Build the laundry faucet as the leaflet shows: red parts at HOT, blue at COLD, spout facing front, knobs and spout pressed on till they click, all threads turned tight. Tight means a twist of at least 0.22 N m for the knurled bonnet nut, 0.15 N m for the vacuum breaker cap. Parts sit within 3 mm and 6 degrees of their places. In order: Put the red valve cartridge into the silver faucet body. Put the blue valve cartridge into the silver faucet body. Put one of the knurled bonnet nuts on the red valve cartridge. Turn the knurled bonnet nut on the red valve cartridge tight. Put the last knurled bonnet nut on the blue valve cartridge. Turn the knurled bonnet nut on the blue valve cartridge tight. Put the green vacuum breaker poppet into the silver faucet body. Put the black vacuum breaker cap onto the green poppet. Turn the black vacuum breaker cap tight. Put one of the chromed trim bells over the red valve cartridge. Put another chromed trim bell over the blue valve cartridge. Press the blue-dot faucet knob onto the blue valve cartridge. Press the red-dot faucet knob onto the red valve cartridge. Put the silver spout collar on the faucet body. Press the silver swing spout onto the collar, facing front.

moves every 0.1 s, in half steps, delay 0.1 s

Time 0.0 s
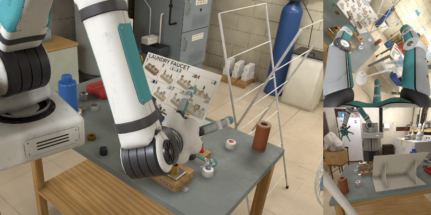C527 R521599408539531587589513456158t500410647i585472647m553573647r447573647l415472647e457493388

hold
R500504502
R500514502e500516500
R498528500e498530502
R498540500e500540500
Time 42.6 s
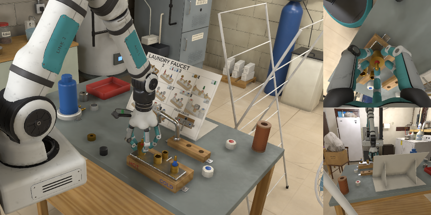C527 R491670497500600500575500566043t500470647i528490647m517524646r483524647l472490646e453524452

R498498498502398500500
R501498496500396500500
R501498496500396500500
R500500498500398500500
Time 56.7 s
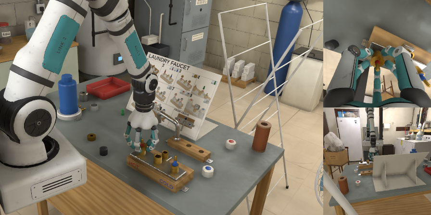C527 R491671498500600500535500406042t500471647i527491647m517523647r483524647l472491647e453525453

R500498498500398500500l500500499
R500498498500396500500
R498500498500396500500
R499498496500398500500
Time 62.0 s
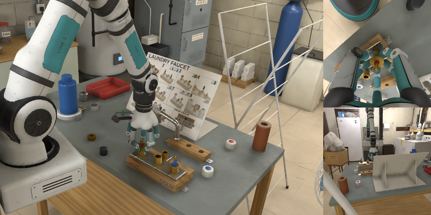C527 R491671498500600500567500574030t500477646i521493646m513518647r487519647l477493646e453525453

R499498496500554500500
R499498496500556500500
R499498496500556502500
R499498496500554502500
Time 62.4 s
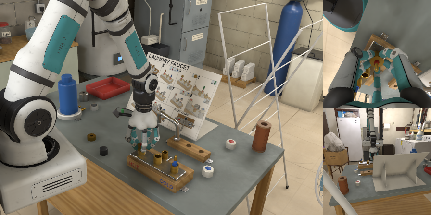C527 R492671498500600500591500541030t500477646i521493646m514517647r487519647l477494646e453525453

R499498496500554500500r510481489l520502490
R499498496500554500500
R497498495500542500500i483509490m483486489r508480489l520501490
R497498495500528500500
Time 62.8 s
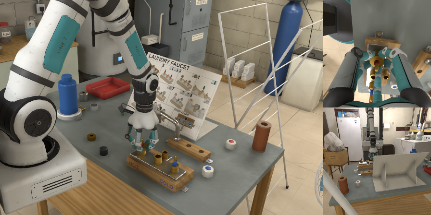C527 R492671498499600500600501503029t500477646i520490646m516516647r490520646l477495646e454525453

R497498495500520500500i484512490m482487488r505479489l520498490
R499498496500518500500
R499498496500520500500i484514490m481487488r504478489l521496490
R496498497500520500500
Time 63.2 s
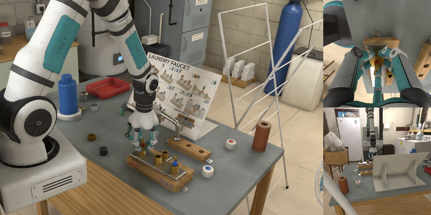C527 R492671497500600500599500489029t500477646i520490646m516516647r490520646l477496646e454525453

R500498498500494500500
Ri485516489m480488488r503477489l521495489
hold
hold
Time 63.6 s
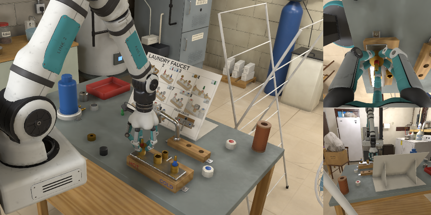C527 R492671498500600500600500490029t500477646i521491646m514517647r489519646l477493646e454525453

Ri485515490m483487489r503478489l522497489
R499498496t500508496i491506495m491492494r504488494l511503495
Rt500501500i499500500m499499500r501498500l499504501
Rt500499500i500499500m501500500r501500500l497503501
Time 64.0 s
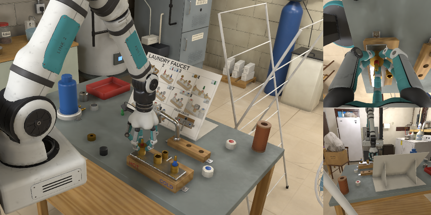C527 R492671498500600500600500491030t500477646i521492646m514517647r488520647l480487645e454525453

Rt500499500i501499500r499499500
Rt500499499m499500499r499499499l497503500
Rt500499499i501500499m499501499r498499499l497503500
Rt500495500i504499499m501504499r496502499l494502500
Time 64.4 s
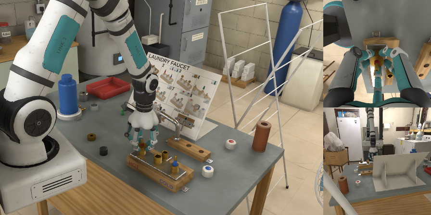C527 R492671498500600500599500490034t500475646i523490647m516518647r488522647l477489646e454525453

Rt500491500i509499499m505509499r492507499l491500500
Rt500491500i511499500m506511499r491508499l490498500
Rm504507500r494506500l494498500
Ri504500501l497499501
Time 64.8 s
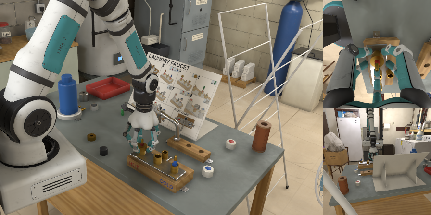C527 R492671497500600500599500489052t500466646i531489646m520527646r481527646l468490646e454525453

hold
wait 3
R500496498
R500488498
R500474498
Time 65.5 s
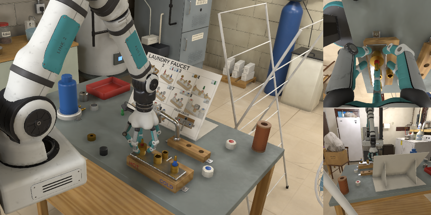C527 R492671498500600500599500489055t500465646i534489647m521529646r479529646l466489647e454525453

R496456499502496498500
R493440507507488493500
R484438519510480490500
R473454531512474490500
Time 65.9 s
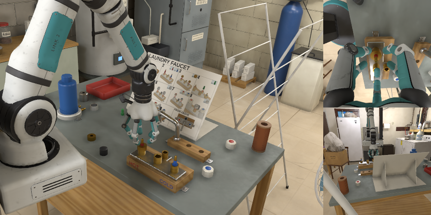C527 R491660499503600503600497495055t500465646i534489647m521529646r479529646l466489647e448520447

R464476540514470491500
R455492542515470489500
R443504540513470488500
R435516540512468492500
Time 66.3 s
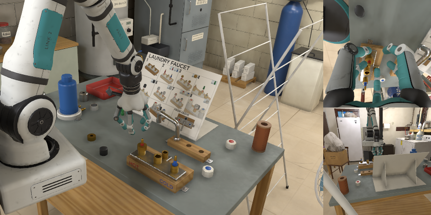C527 R482656509510599514598488516055t500465646i534489647m521529646r479529646l466489647e441517444

R431522541509466496500
R429526541503466496500
R426528542498466500500
R428526545494466501500
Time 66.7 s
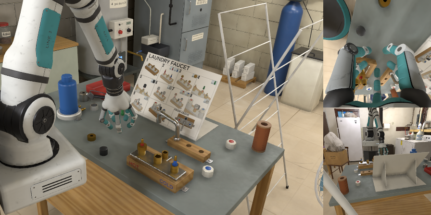C527 R467661518509598520590483540055t500465646i534489647m521529646r479529646l466489647e437518449

R430524543489468502500
R430522543487468504500
R432520544487468504500
R433518542485470503500
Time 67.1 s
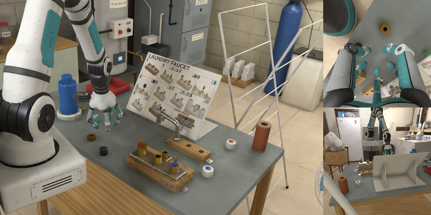C527 R451667529504599513577489562055t500465646i534489647m521529646r479529646l466489647e434523459

R437522538485470503500
R449530531485474503500
R465536520487480504500
R484538507
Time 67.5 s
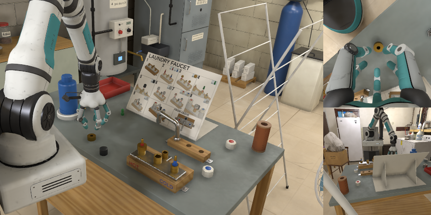C527 R440672536501600503564497576055t500465646i534489647m521529646r479529646l466489647e431530471

R496530499
R500514498
hold
hold
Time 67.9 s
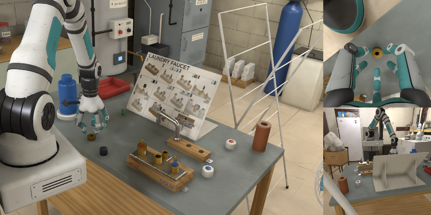C527 R438679537500600500561500579055t500465646i534489647m521529646r479529646l466489647e430534476

R498512498
R498526498500500498500
R499534496
R499534496
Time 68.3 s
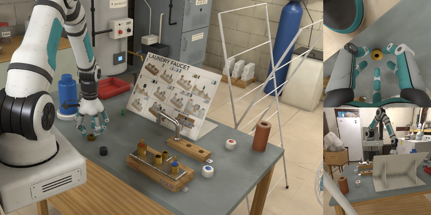C527 R438682537500600500561500579055t500465646i534489647m521529646r479529646l466489647e430536478

R499528496
R500520498
R500510498
hold
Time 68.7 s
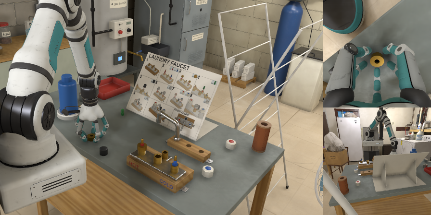C527 R438689537500600500561500579055t500465646i534489647m521529646r479529646l466489647e431540482

hold
Rt500501501i498500500r500499501l502501500
Rt500504501i495501500m498497501r502497501l505502500
Rm498497500l505502500
Rt500506500i495502500m497496500r504496500l506502500
Rt500506500i495502500m497496500r504495500l506502500
